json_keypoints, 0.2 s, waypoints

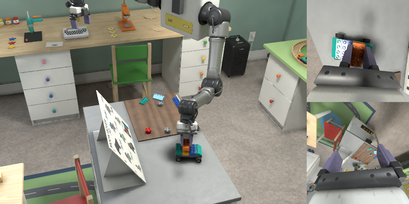R 526 -347 437, 6 10 -99, -97 -22 -8, 94. L 558 474 91, 34 30 -89, 66 -75 0, 30. Base. Camera 1530 1174 1206, -58 -55 -59, -69 72 1
{"right": {"points": [519.1, -358.7, 556.6, 581.6, -334.3, 442.0, 470.8, -359.5, 432.8]}, "left": {"points": [516.9, 438.1, 198.3, 574.4, 455.3, 91.4, 541.3, 493.2, 91.5]}, "base": [0.0, 0.0, 0.000]}

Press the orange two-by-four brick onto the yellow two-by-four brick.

{"right": {"points": [519.1, -358.7, 556.7, 581.7, -334.4, 442.0, 470.8, -359.5, 432.9]}, "left": {"points": [517.5, 439.1, 192.1, 565.2, 466.8, 85.0, 552.0, 481.9, 84.9]}, "base": [-0.1, 0.0, 0.000]}
